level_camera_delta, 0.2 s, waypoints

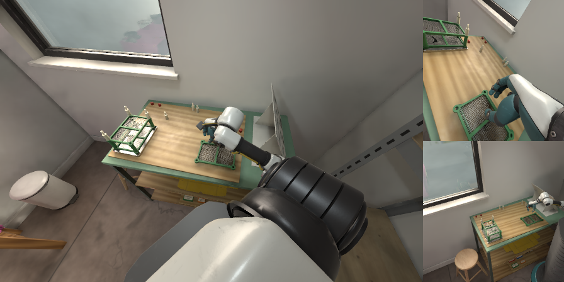R -16 522 434, -16 98 -6, -35 -1 94, 33, tips 15 23 124, 24 70 125, 7 71 125, -10 41 66, -22 39 59. Base. Head -40 52. Camera 705, 0 79 62, 100 0 0

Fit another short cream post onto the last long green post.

R499501501500500500500t500500500i500500500m500500500r500500500l500500500 B489495495
